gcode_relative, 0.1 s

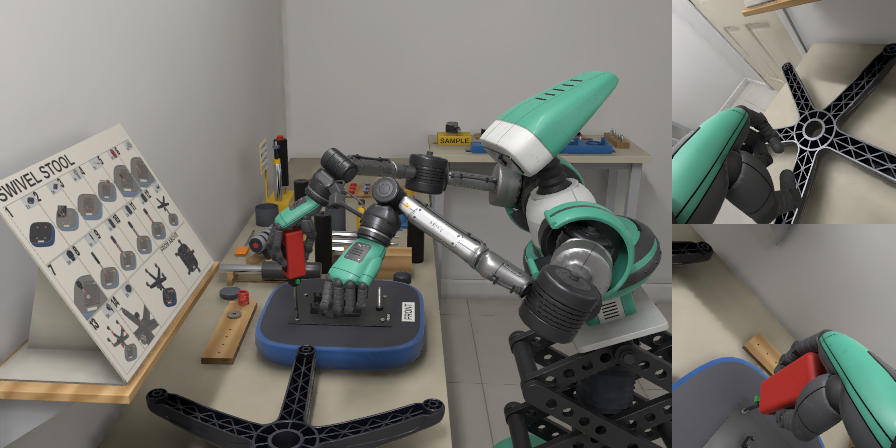R 677 117 219, 0 -1 -100, 97 26 0, 34, tips 2 23 122, 23 68 125, 6 75 126, -14 73 122, -28 68 109. L 544 415 233, 7 -2 -100, -50 -86 -2, 11, tips 18 -29 106, 17 -65 108, 7 -43 74, -10 -40 66, -21 -39 59. Base. Camera 433 1518 777, 10 -94 -32, -99 -10 -2

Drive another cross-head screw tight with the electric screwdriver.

T1 G91 G1 X0.0 Y0.0 Z0.0 A0.0 B0.0 C0.0 S18.1
T2 G91 G1 X0.0 Y0.0 Z0.0 A0.0 B0.0 C0.0 S10.5
